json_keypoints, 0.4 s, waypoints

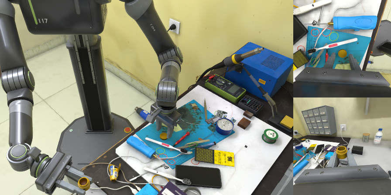R 659 129 146, 35 92 -17, 93 -36 0, 29. L 379 376 42, 1 0 -100, -71 -70 0, 44. Camera 1022 301 836, -72 1 -69, 1 100 0
{"right": {"points": [616.5, 18.5, 166.7, 635.9, 137.7, 146.1, 681.3, 120.3, 146.1]}, "left": {"points": [378.7, 375.7, 162.4, 356.8, 353.2, 42.3, 401.9, 398.0, 42.5]}}

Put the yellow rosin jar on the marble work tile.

{"right": {"points": [616.6, 18.0, 166.2, 649.2, 132.1, 145.8, 668.3, 124.8, 145.8]}, "left": {"points": [427.8, 337.2, 213.1, 420.0, 318.4, 90.6, 464.7, 363.0, 97.4]}}
